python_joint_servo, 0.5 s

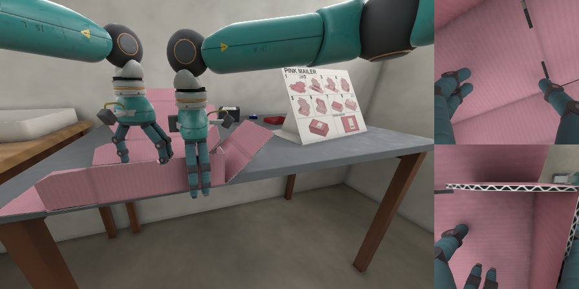R joints 96 44 -74 96 -101 84 75, 500 -65 15, 3 -1 -100, -100 2 -3, 105, tips 0 -63 145, 12 59 147, -12 59 147. L joints 101 37 -75 75 -95 84 120, 567 50 33, 0 -1 -100, 49 87 -1, 94, tips 0 55 147, 12 -57 147, -12 -56 147. Torso joints 412. Base. Camera 189 -26 201, 90 -26 -36, -28 -96 0
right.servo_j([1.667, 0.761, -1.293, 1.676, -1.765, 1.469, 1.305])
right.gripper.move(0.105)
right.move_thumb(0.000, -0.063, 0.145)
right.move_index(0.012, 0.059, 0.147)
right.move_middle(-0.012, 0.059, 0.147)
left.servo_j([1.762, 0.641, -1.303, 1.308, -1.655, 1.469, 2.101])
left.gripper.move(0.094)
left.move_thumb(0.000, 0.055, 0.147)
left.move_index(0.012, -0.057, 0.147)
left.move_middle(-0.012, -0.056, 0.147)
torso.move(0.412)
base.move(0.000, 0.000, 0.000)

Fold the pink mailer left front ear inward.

right.servo_j([1.658, 0.750, -1.298, 1.647, -1.745, 1.471, 1.280])
right.gripper.move(0.090)
right.move_thumb(0.000, -0.055, 0.147)
right.move_index(0.012, 0.060, 0.147)
right.move_middle(-0.012, 0.060, 0.146)
left.servo_j([1.835, 0.757, -1.275, 1.472, -1.633, 1.539, 1.850])
left.gripper.move(0.061)
left.move_thumb(0.000, 0.041, 0.141)
left.move_index(0.012, -0.036, 0.135)
left.move_middle(-0.012, -0.033, 0.132)
